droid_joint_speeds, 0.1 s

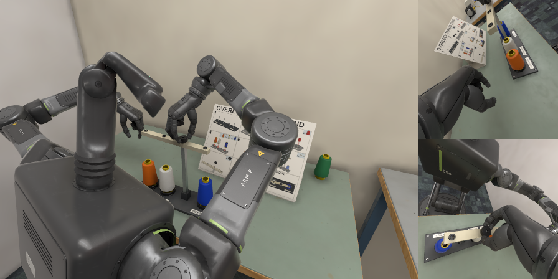R joints 124 -1 -78 66 142 -101 -75, 401 100 1004, 0 0 -100, -91 41 0, 20, tips 14 28 124, 24 64 126, 6 64 125, -10 40 63, -21 39 56. L joints 55 97 -23 107 127 -78 -45, 405 401 908, 0 0 -100, -50 87 0, 17, tips 15 -25 124, 15 -70 126, 6 -43 74, -9 -40 66, -21 -39 59. Torso joints 127. Base. Camera -30 -364 1333, 68 56 -47, 64 -77 1

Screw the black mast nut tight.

[0.16, 0.64, -0.17, 0.94, -0.19, 1.27, 1.59, 0.94, 0.000, 0.000, 0.000, 0.000, 0.000, 0.000, 0.000, 0.000, 0.000, 0.000, 0.000, 0.000, 0.000, 0.000, 0.000, 0.01, 0.00, 0.00, 0.00, 0.00, 0.00, 0.00, 0.83, 0.000, 0.000, 0.000, 0.000, 0.000, 0.000, 0.000, 0.000, 0.000, 0.000, 0.000, 0.000, 0.000, 0.000, 0.000, -0.002, 0.000, 0.000, 0.00]
